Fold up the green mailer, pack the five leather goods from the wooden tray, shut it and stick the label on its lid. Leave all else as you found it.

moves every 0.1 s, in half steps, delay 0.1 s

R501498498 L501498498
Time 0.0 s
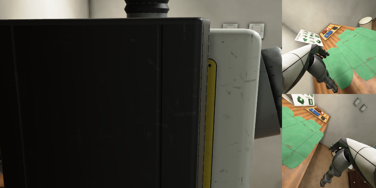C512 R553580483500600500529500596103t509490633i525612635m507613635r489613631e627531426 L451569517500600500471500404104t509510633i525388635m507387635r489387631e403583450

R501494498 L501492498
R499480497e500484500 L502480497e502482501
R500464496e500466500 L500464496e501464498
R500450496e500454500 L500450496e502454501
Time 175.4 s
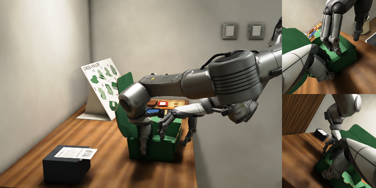C512 R526594501464593499407464499064t512511634i524592636m506591635r489592631e610586573 L502604504500600500479500402037t514476634i524423635m507422635r489421631e552526421

L497510494t502490500m500499500r500509500
L498510492t500498500m500500499r500503500
Ri500498500 L500508493t500490497i500506499m500503499r500501500
Ri500497500 L500506493t502475490i499515497m500509498r500504499
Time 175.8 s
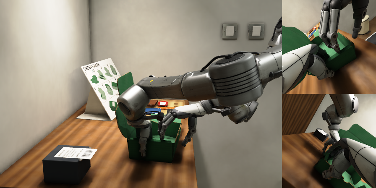C512 R526594501465594499407465499065t512511634i525593635m506591635r489592631e610586573 L501606502500600500479500402030t515469634i524422635m507424635r489427631e552528421

Lt504463482i498522493m499513496r500506498
Lt503466484i498519494r500507498
Ri500497500 Lt503467485i498520494m499513496
Ri500497500 L503500502t503468485m500513496
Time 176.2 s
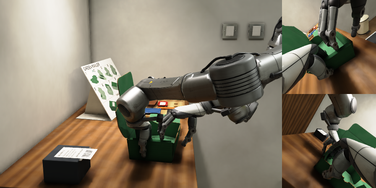C512 R526594501465593499407465499064t512511634i525592635m506591635r489592631e610586573 L501606501500600500479500402018t517462632i524429634m506428634r489429630e552528420

Ri500496500 Lt503467485r500506499
Lt503467484
Lt503467484
Lt503467484i499519493r500506498
Lt502467484
Ri500495500 Lt502467484
Lt502467484
L503498499t502467484
L503494499t502467484m499512495
Lt502467484
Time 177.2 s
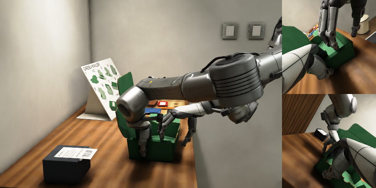C512 R526594501465593499407465499064t512511634i525592635m506591635r489592631e610586573 L501606501500600500479500402017t517462632i525429634m507429635r489429631e552528420

Ri500495501 L503492502t502467484
L503490502t502468484
L502490501t502467484
R501506503 L501490503t501467484
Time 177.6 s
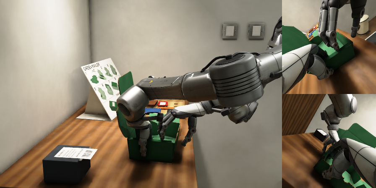C512 R526594500464593499407464499063t512511634i525590636m506591635r489592631e610586573 L501606501500600500479500402017t517463632i525429634m506429635r489430630e552528420

L501492503t501468485
Lt501468484
Lt501467484
Ri500498500 Lt501467484
Lt501468485
Lt501468485
Ri500498499 Lt501468485
Ri499499499 Lt501468485
R503504502 L503496502t500468485
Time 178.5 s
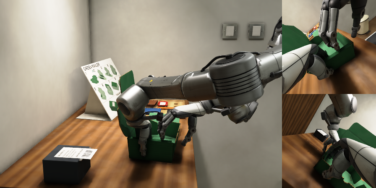C512 R526594500464593499407464499063t512511634i525590635m506591635r489592631e610586573 L501605501500600500479500402017t517463633i525430634m506429635r489430630e552527420

R505498503 Lt500468485
R505494503i500498501 Lt500468485m500512495
R503494502 L502498501t500468485r500505499
R502494501 L502500501t500468485
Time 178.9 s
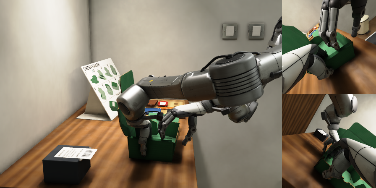C512 R527593501465594499406465499064t512511634i524590635m506591635r489592631e610586573 L501605501500600500479500402017t517463633i525430634m507429635r489430630e552527420

Ri500499500 Lt500468485
Lt500468485r500506499
R503496502i500501500 Lt500469485
Lt500469485r500506498
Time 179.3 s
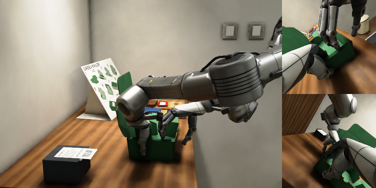C512 R527593501465594500406465499063t512511634i524589636m506591635r489592631e610586572 L501606501500600500479500402017t517463633i525430634m507429635r489430631e552527420

Ri500502500 L504500500t499469485r500507498
Lt499469486
L502498501t499469486
Lt499469486
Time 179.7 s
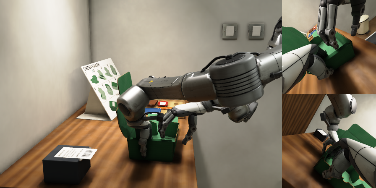C512 R527593501465594499406465499064t512511634i524591636m506591635r489592631e610586572 L501606501500600500479500402017t517462632i525430634m507429635r489431631e552528420

Lt499469486
Lt499469486
Lt499469486
Lt498471487i498517494
L503498499507500500500t497474489i498516494m499510495r500506498
L503498499515500497500t497477491i498514495m499510496
L502498497518500497500t496478492m500509496
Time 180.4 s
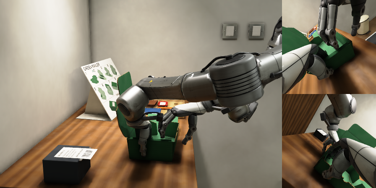C512 R527593501465594499406465499064t512511634i524591636m506591635r489592631e610586572 L501606501500600502479502402017t517463633i525430634m507429634r489431631e553528419

L502498497518500497500t496480492i499513495r500505498
L501498498515500497500t496480493i499512496m500508497
L502498501511500497500t496480493r500504499e501510505
Lt495481493i499511497m499507497
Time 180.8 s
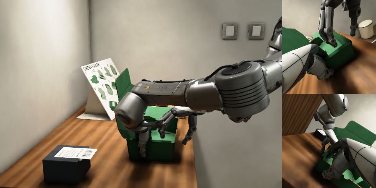C512 R527593501465594499406465499064t512511634i524591636m506591635r489592631e610586572 L501606501503599514479515403018t516464633i524430634m507430634r489431631e555533417

L502496501t495481493
Lt495479493i499513496m500509497
Lt495480493
Lt495480493r501505498
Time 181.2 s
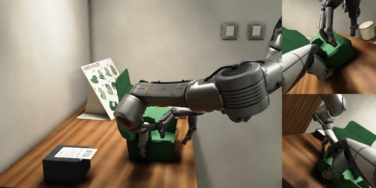C512 R527593501465594499406465499064t512511634i524591636m506591635r489592631e610586572 L501606501503599516479517404018t516464633i524430634m506430634r489431631e555532417

Lt495480493i499512496
Lt495480493
Lt495480493r500504499
Lt495480493
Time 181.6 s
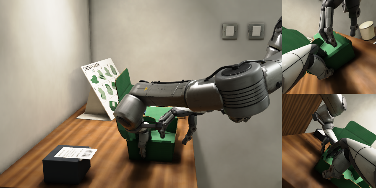C512 R527593501465594499406465499064t512511634i524591636m506591635r489592631e610586572 L501606501503599516479517404017t516464633i524430634m507430634r489432631e555532417

Lt495480493
Lt495480493
L503496502t495480493
Lt495480493
Lt495480493
Lt495480493
Lt495480493
R499482509501494498500t501503500i500497500m500497500r500496500e485492514 L503496502497500501500t495480493
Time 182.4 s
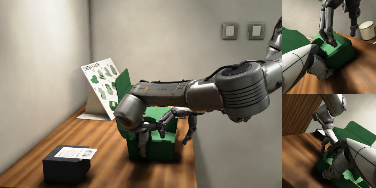C512 R527593501465594499406465499064t512511634i524591636m506591635r489592631e610586572 L501606501503599516479517404017t516464633i524430634m507430635r489431631e555532417

R496450523501484494500t501505500i500495500m500495500r500495500e462478538 L502496504489500503500t495480493
R489442542503472490500e448464570 L503496506484500504500t495480493
R486460561506458485500t500504500m500499500 L503498506482500503500t495480493
R481476572507450481500t501514498i500493499m500496499 L503498506485500503500t495480493
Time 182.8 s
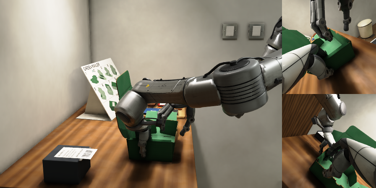C512 R525585505469595497406469487056t513515634i524587636m506586635r489587631e603582580 L501606501502600509479509403017t516464633i524430634m507430635r489431631e554530418

R480480574507448481500t500501500i500499500m500499500 L504500505489500503500t495480493
R481482570506450482500 L503498502494500503500t495479493
R482484568506450482500t499493501 Lt495479493
R480492562507448483500m500501500 Lt495478492
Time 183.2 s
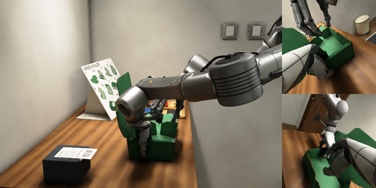C512 R521582520484599494414483452049t513519634i524585635m506585635r489587631e596570603 L501606502500600500479500402017t516464633i524431634m507431634r489432631e552527420

R476506553508448486500 Lt495478492
R475522543506448490500 Lt495478492
R475532536507448492500 Lt495478492
R478550526506454494500 Lt495478492
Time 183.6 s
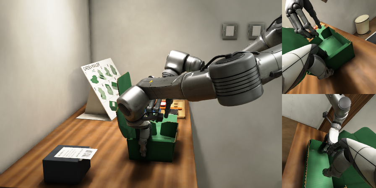C512 R517583531496600497438495422053t513516634i524585636m506586635r489587631e590555617 L501606502500600500479500402017t516464633i524431634m507431634r489432631e552527420

R485574519503470495500 Lt495478492
R494592510501484498500 Lt495478492
R500592504 Lt495478492
R502578501 Lt495478492
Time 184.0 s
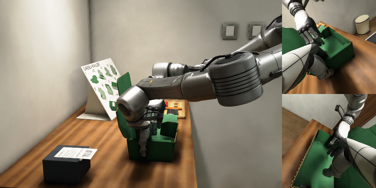C512 R513598535500600499459499409053t513516634i524585636m506586635r489587631e587552617 L501606502500600500479500402017t516464633i524431634m507431634r489432631e552527420

R503554499 Lt495478492
R502530501 Lt495478492
R503518502t500501500 Lt495478492m499509497
Lt495478492
